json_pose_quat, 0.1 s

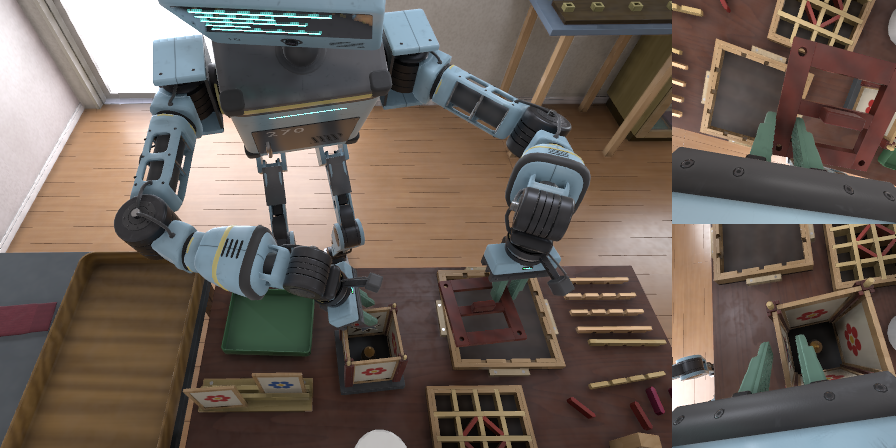R 577 47 153, 7 53 -84, 99 -10 1, 30. L 621 294 220, 14 -2 -99, -9 -100 1, 21. Base. Camera 901 -80 924, -58 11 -81, 20 98 -1
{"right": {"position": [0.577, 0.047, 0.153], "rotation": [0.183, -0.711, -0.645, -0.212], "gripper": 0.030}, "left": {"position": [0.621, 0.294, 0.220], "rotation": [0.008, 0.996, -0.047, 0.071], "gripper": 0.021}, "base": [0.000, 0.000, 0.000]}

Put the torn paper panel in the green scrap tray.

{"right": {"gripper": 0.026}, "left": {"rotation": [0.009, 0.996, -0.047, 0.072], "gripper": 0.000}}
